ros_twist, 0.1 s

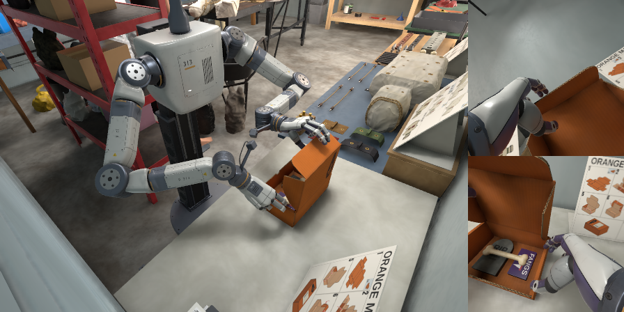R 552 -78 871, -3 51 -86, 100 0 -3, 76, tips 20 1 124, 25 92 125, 6 92 125, -10 41 65, -21 39 58. L 596 78 1023, 86 4 -52, -52 -3 -86, 65, tips 15 -9 124, 24 -89 124, 6 -90 124, -10 -40 64, -21 -39 57. Base. Camera 901 -546 1555, -57 51 -65, 70 72 -5

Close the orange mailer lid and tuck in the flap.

right_twist: {linear: {x: 0.000, y: 0.000, z: 0.000}, angular: {x: 0.00, y: 0.00, z: 0.00}}
right_gripper: {position: 0.074}
right_thumb: {thumb_x: 0.000, thumb_y: 0.000, thumb_z: 0.000}
right_index: {index_x: 0.000, index_y: 0.000, index_z: 0.000}
right_middle: {middle_x: 0.000, middle_y: 0.000, middle_z: 0.000}
right_ring: {ring_x: 0.000, ring_y: 0.000, ring_z: 0.000}
right_little: {little_x: 0.000, little_y: 0.000, little_z: 0.000}
left_twist: {linear: {x: -0.018, y: -0.016, z: 0.063}, angular: {x: -0.08, y: 0.65, z: -0.06}}
left_gripper: {position: 0.063}
left_thumb: {thumb_x: 0.000, thumb_y: 0.000, thumb_z: 0.000}
left_index: {index_x: 0.002, index_y: 0.012, index_z: -0.001}
left_middle: {middle_x: 0.000, middle_y: 0.000, middle_z: 0.000}
left_ring: {ring_x: 0.000, ring_y: 0.000, ring_z: 0.000}
left_little: {little_x: 0.000, little_y: 0.000, little_z: 0.000}
cmd_vel: {linear: {x: 0.000, y: 0.000}, angular: {z: 0.00}}
